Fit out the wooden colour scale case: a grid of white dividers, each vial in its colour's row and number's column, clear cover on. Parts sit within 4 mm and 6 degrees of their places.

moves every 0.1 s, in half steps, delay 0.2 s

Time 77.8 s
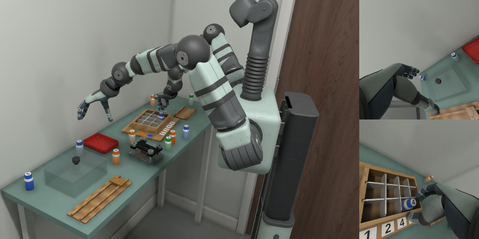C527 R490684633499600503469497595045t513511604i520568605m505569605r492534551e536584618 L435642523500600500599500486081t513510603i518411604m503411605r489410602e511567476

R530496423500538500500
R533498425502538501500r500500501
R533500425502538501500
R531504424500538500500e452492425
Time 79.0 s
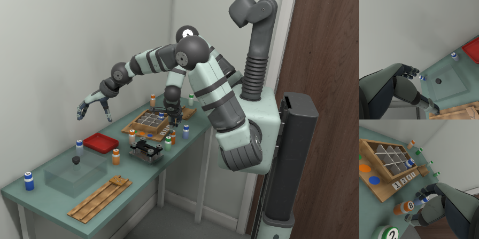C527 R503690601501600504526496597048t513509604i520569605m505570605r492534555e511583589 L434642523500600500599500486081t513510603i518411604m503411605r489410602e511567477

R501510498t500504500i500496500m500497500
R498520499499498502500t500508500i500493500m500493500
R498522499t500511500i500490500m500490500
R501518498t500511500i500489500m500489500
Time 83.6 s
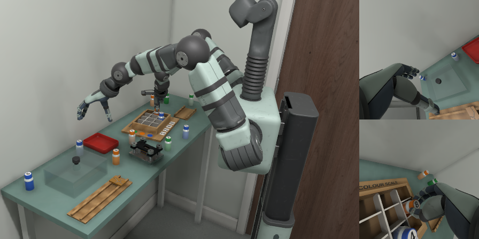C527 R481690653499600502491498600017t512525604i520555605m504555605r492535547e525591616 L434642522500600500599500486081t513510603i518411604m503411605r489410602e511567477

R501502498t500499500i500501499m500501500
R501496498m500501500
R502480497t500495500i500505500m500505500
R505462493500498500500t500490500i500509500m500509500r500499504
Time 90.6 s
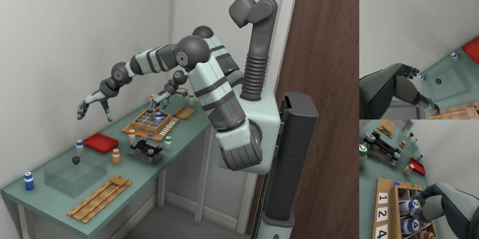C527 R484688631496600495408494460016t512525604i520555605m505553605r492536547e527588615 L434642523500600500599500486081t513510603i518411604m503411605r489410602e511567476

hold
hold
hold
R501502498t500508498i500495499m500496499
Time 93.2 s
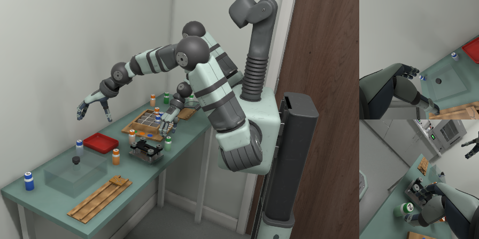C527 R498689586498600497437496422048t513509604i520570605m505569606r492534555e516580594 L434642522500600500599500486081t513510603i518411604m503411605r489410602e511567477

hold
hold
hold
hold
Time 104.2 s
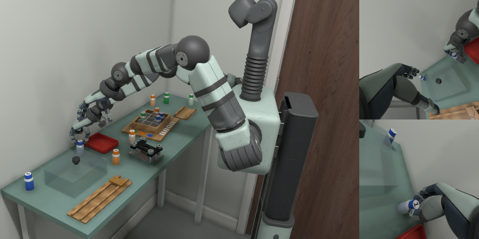C527 R407694566497600500401497487021t513522604i520556605m506555606r492534555e494608574 L434642522500600500599500486081t513510603i518411604m503411605r489410602e511567477

Rt502514496i499495498m499493497r500500498
Rt502520493i499493497m499491496
R503494500t502518494i499492497r500500498
R503478500t502518494i499491497m500490496r500500498
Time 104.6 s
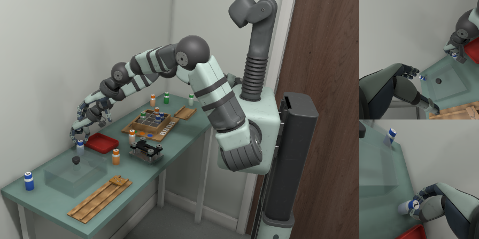C527 R407694566497600500401497487018t513524604i520554605m505553605r492534554e494609574 L434642522500600500599500486081t513510603i518411604m503411605r489410602e511567477

R503454500r500500498
R506424502r500500498
R516406509t501518494r500500498
R540414526500498500500
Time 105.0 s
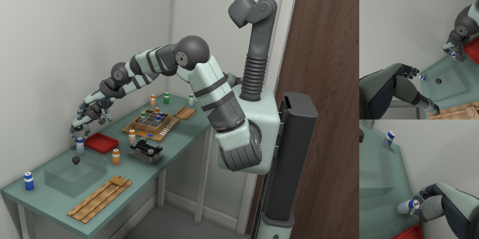C527 R407688566497600500401497487017t514525604i520554605m505553605r492534552e496602574 L434642522500600500599500486081t513510603i518411604m503411605r489410602e511567477

R566438546498494499500r500500498
R582466560498494499500
R588488566500494500500r500500498
R589498568500494500500
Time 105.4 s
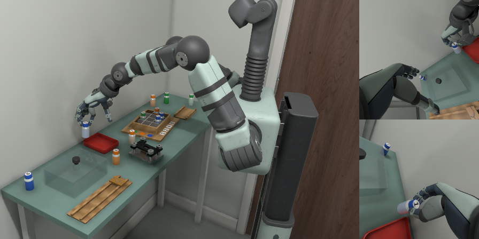C527 R417672573497600499401497485017t514525604i520554605m505553605r492534550e506586581 L434642522500600500599500486081t513510603i518411604m503411605r489410602e511567477

R589498565498494499500
R590498563498494499500m500491497r500501499
R592498564500494500500
R591498566501494498500
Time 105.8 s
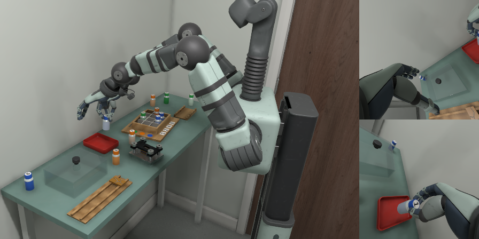C527 R433672586496600499402496481017t514525604i520554605m505553605r492534548e514580589 L434642522500600500599500486081t513510603i518411604m503411605r489410602e511567477

R589498565501494498500
R587500564498494499500t500518494r499501499
R588500562498494499500
R588498562501494498500
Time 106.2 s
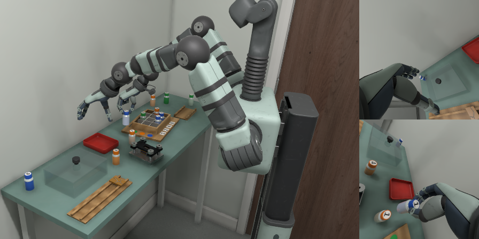C527 R455672602497600499403496476017t513525604i520554605m505553605r492535547e530574603 L434642523500600500599500486081t513510603i518411604m503411605r489410602e511567477

R584498561501494498500
R573500553500494500500
R559504541
R540508526500498500500
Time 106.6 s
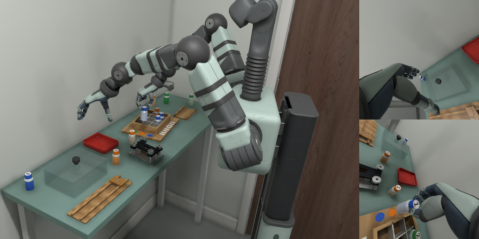C527 R473672616497600499404497472017t513525604i520554605m505553605r491536546e543573610 L434642523500600500599500486081t513510603i518411604m503411605r489410602e511567477

R522508513
R509504504
R504500501501500498500
hold
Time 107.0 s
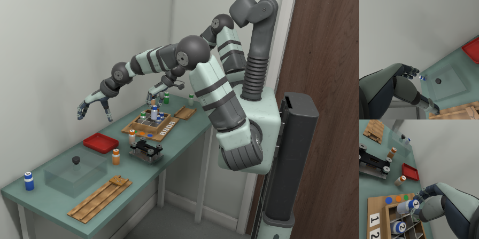C527 R480673622497600498404496471017t513525604i520554605m505553605r491536546e546574612 L434642523500600500599500486081t513510603i518411604m503411605r489410602e511567477

hold
R502512497504496501500
R503530495509494501500
R503546495509496501500
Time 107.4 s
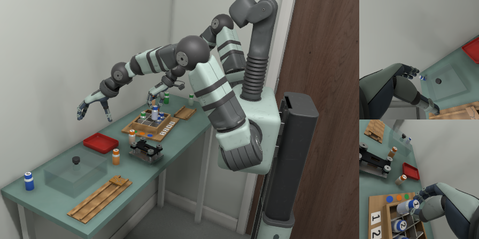C527 R480674622497600499405497470017t513525604i520554605m505553605r491536546e545575613 L434642522500600500599500486081t513510603i518411604m503411605r489410602e511567476

R502554497
R501552498
R503544500e484536526
R502530497e492526519
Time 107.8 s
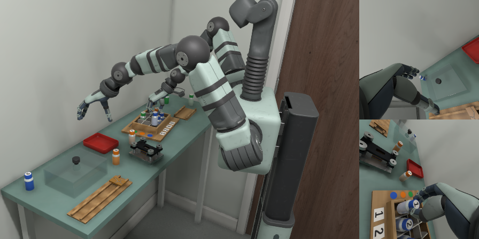C527 R480683622497600504405498468017t513525604i520554605m505553605r491536546e541579615 L434642522500600500599500486081t513510603i518411604m503411605r489410602e511567477

R502518497t502518494
hold
hold
hold
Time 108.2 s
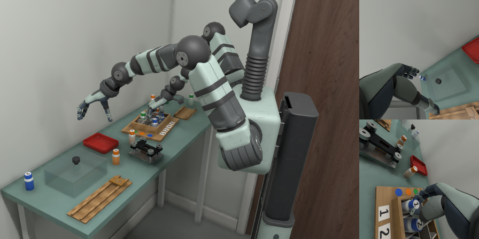C527 R480691622497600503405498468017t513525604i520554605m505553605r491536546e539584619 L434642523500600500599500486081t513510603i518411604m503411605r489410602e511567477

R501500498
Rt501513496i499493498m500493497
Rt500505499i500498499m500497499
R501502498t500499500i500501500m500501500
hold
Ri500501500m500501500
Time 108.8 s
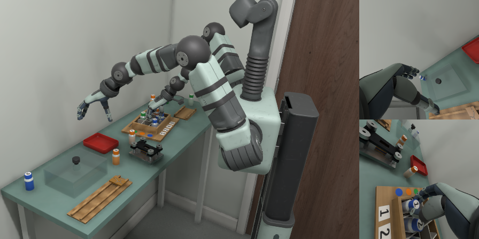C527 R480691622497600504405498468018t513524604i520555605m506554605r491536546e539584619 L434642522500600500599500486081t513510603i518411604m503411605r489410602e511567477

Rt500499500i500501500m500501500
R504496498t500497500i500503500m500503500
R502480497t500493500i500507500m500509500r500499503
R497464493500502500500t500490500i500510500m500511499r500499504
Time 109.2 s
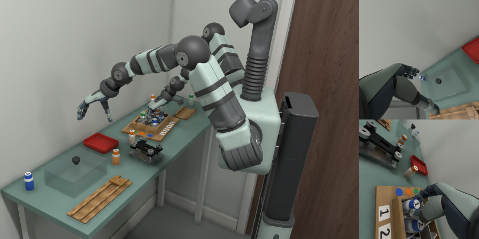C527 R480691622497600503405498468021t513522604i520556605m506555606r491536546e539584619 L434642523500600500599500486081t513510603i518411604m503411605r489410602e511567477

R479460471500514500500t500489501i500512501m500512500r500499504
R456466447497524500500i500508501r500499505
R441478432497530500500t500496500i500503500m500504500r501499504
R438492428497534500500r501499504
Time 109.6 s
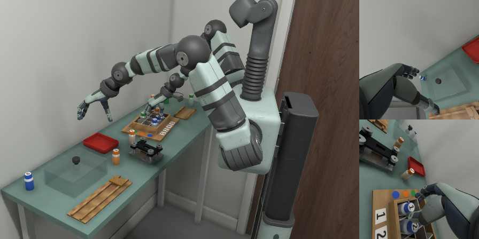C527 R477685618497600503403498474044t513511605i520568605m506568605r491535551e538579613 L435642523500600500599500486081t513510603i518411604m503411605r489410602e511567476

R440500429499532502500
R444506434499530502500
R456516447497526500500
R470522462497520500500
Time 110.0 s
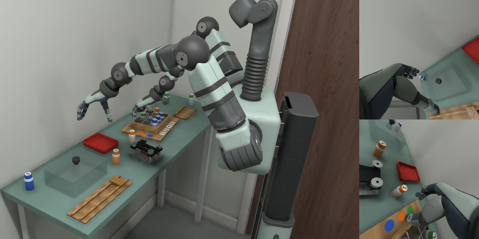C527 R465683605497600502400497495048t513509604i520569605m506570605r492534555e529577605 L434642522500600500599500486081t513510603i518411604m503411605r489410602e511567477

R483522479499512502500
R494518491499506502500
R501510496
hold
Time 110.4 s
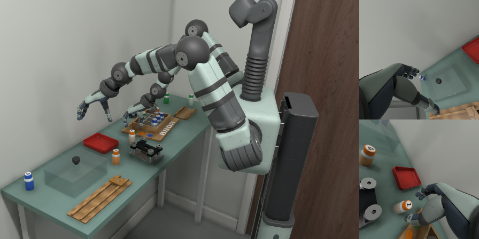C527 R457688597497600501401497510048t513509604i520569605m506570605r492534555e518580597 L434642522500600500599500486081t513510603i518411604m503411605r489410602e511567477

hold
hold
hold
hold
R501498498
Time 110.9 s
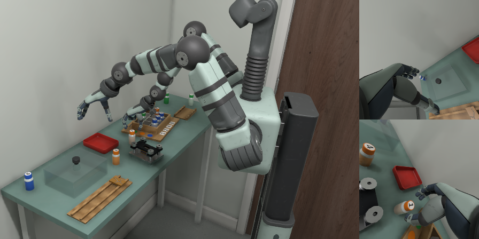C527 R457689596497600500401497511048t513509604i520569605m506570605r492534555e518580597 L434642522500600500599500486081t513510603i518411604m503411605r489410602e511567477

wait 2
R502510497t500502500i500498500m500498500
R502520497502502501500t500506500i500495500m500495500
R501522496t500509500i500491500m500492500
R501518496t500511500i500489500m500490500
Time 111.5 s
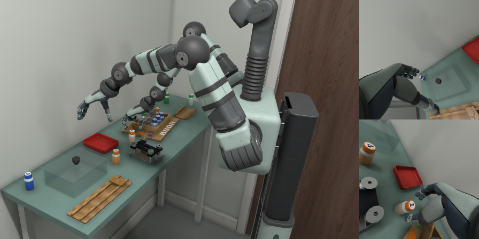C527 R457692596497600501401496511044t513511604i520567605m506568605r492534555e516582597 L434642522500600500599500486081t513510603i518411604m503411605r489410602e511567477

Rt500511500i500489500m500489500
Rt500502500i499500500m500497500
Rt500505499i499497499m500497499
Rt501512497i499493499m499494498r500500498
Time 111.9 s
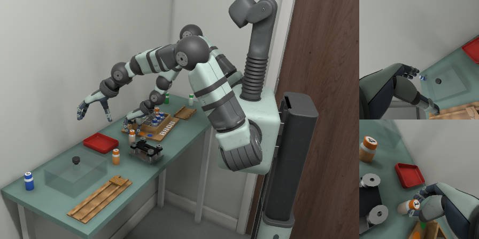C527 R457694596496600501401496511022t513522605i520556605m506557605r492534555e515584597 L434642522500600500599500486081t513510603i518411604m503411605r489410602e511567477

Rt502519494i499488498m499490497
R501496498r500500497
R501482498t502517494i499490497m500492497
R504462498500498500500m500492497r500500498
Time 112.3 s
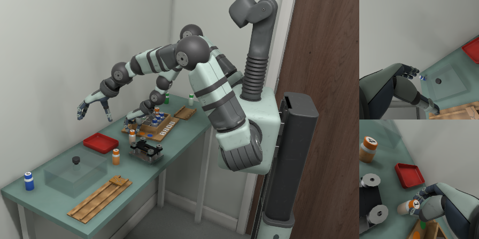C527 R457694596496600501401496511017t513525604i520555605m505554604r492534553e515584597 L434642522500600500599500486081t513510603i518411604m503411605r489410602e511567477

R504438498500492500500i498489496r500500498
R505422503500484500500r500500498
R511420520500476500500
R521430539498470499500r500500498
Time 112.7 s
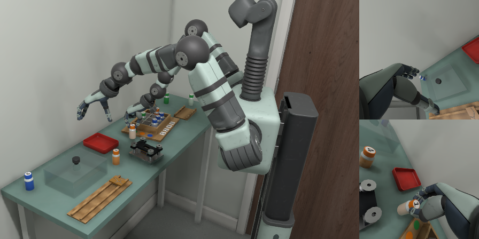C527 R457682596496600500400496505017t513525604i520554605m505554604r492534551e522576596 L434642522500600500599500486081t513510603i518411604m503411605r489410602e511567477

R528452558498466499500
R534474570500466500500
R537492577500466500500t501518494i499490497r500501499
R536498574498466499500
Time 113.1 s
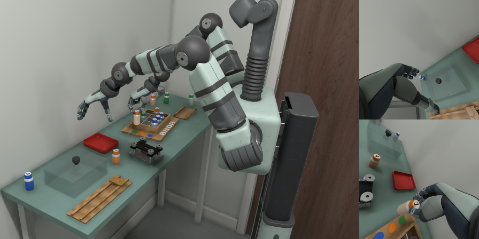C527 R463672608497600499402497482017t513525604i520554605m505554604r492534549e535573605 L434642522500600500599500486081t513510603i518411604m503411605r489410602e511567477

R531502563498472499500
R526504550500478500500r499501499
R519506533500486500500
R512506518500492500500
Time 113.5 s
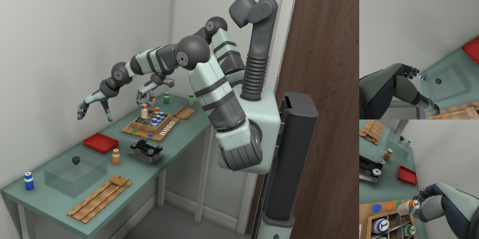C527 R469672622497600498407497463016t512525604i521554605m505554605r492535548e540577613 L434642523500600500599500486081t513510603i518411604m503411605r489410602e511567477

hold
R503500500
hold
hold
